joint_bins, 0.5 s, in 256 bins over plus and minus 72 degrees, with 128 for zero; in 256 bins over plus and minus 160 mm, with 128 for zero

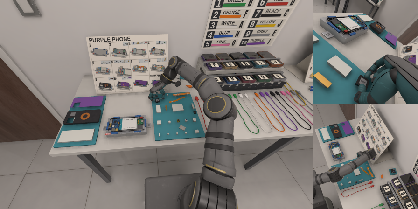R joints -154 -62 -120 57 -13 83 -72, 532 106 13, -21 -4 -98, -5 100 -3, 9, tips 14 23 91, 15 53 92, 5 37 57. Torso joints 385. Base. Head -5 48. Camera 19 152 555, 67 -6 -74, -9 -100 0

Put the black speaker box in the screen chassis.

161 167 138 194 148 72 168 16 128 128 128 128 128 128 128 128 128 129 128 128 128 128 128
